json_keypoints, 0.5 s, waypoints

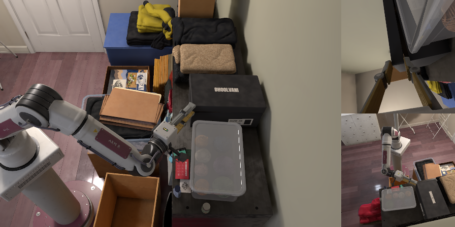R 523 -494 1112, 99 10 -7, -7 0 -100, 30. Camera 15 -852 1958, 44 39 -81, 66 -75 0
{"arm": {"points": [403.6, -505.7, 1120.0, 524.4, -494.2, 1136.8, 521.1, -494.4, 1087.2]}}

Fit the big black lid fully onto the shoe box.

{"arm": {"points": [401.9, -505.8, 1099.4, 522.2, -494.2, 1116.8, 520.4, -494.5, 1072.5]}}
